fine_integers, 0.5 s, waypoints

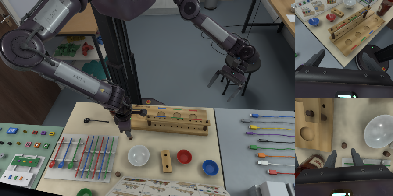R 256 -378 85, -1 0 -100, 61 -79 -1, 42. L 541 -9 158, -24 -66 -71, -94 34 0, 110. Base. Camera 623 -640 831, -41 49 -77, 82 57 -9
25580,-37790,8484,-29695,-10089,66,4197,54140,-850,15762,14000,-19965,5760,11000,0,0,0

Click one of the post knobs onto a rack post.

25217,-38147,1529,-29698,-10151,-68,4197,54201,-816,15728,13999,-19963,5757,11000,-1,1,-1
